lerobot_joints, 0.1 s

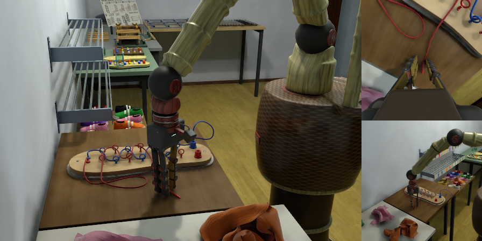R joints -37 30 41 65 0 44 82, 551 398 26, -1 0 -100, -71 -71 1, 26. Torso joints 202. Camera 576 1277 556, -6 -93 -37, -100 7 1
{"j1.pos": -37.3, "j2.pos": 30.2, "j3.pos": 41.1, "j4.pos": 65.2, "j5.pos": 0.3, "j6.pos": 43.8, "j7.pos": 82.1, "grip.pos": 20, "t1.pos": 202.0}

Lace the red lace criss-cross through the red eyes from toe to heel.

{"j1.pos": -36.6, "j2.pos": 30.4, "j3.pos": 40.9, "j4.pos": 65.1, "j5.pos": 0.0, "j6.pos": 43.9, "j7.pos": 81.6, "grip.pos": 20, "t1.pos": 202.0}
